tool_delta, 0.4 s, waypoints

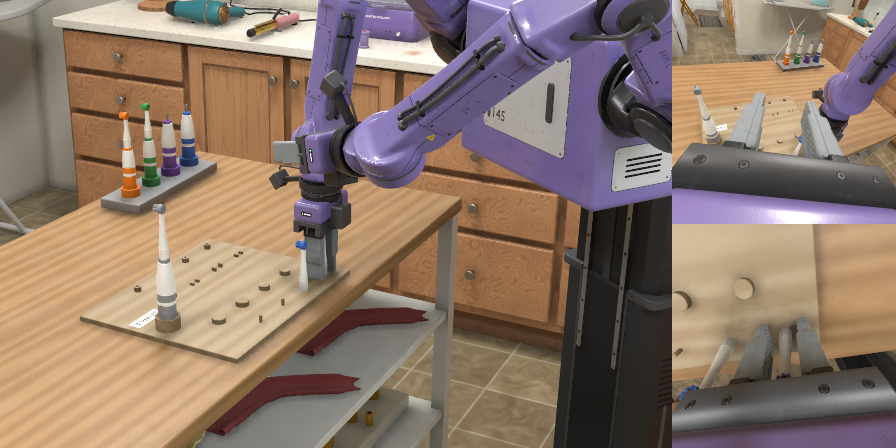R -22 720 1603, 0 100 0, 47 0 88, 30. L -52 460 1420, -56 25 79, 81 1 58, 42. Base. Camera 742, 0 37 93, 100 0 0

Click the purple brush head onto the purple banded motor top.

R500500500500500500487 L500500500 B500500500
